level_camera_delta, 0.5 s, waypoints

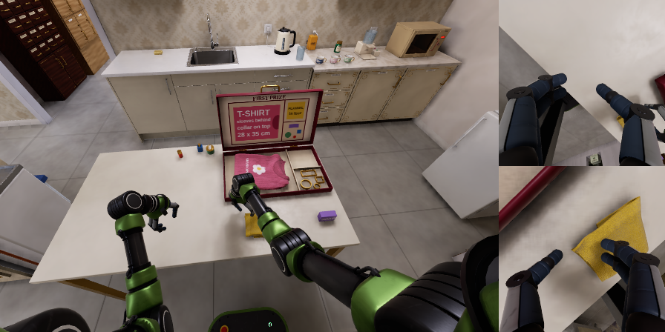R -15 890 477, 30 94 -15, 84 -34 -42, 57, tips 0 -38 146, 12 36 147, -12 36 147. L -334 755 359, 0 100 0, 60 0 80, 43, tips 0 30 144, 12 -30 146, -12 -30 146. Base. Head -6 49. Camera 937, 0 75 66, 100 0 0

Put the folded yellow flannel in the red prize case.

R503470500502519508501t500499500i500501500m500501500 L534502504500517500507t500504501i500497501m500497501 B500500500
